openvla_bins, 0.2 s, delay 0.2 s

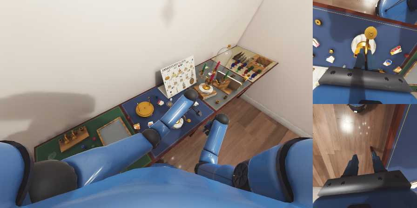R 402 224 820, 0 58 81, -76 -53 38, 41. L 190 83 760, 0 58 82, -82 47 -34, 9. Base. Head -1 54. Camera 1621, 0 -58 -81

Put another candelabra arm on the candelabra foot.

128 128 128 128 128 128 112 123 127 136 128 126 129 1 128 128 128 128 128
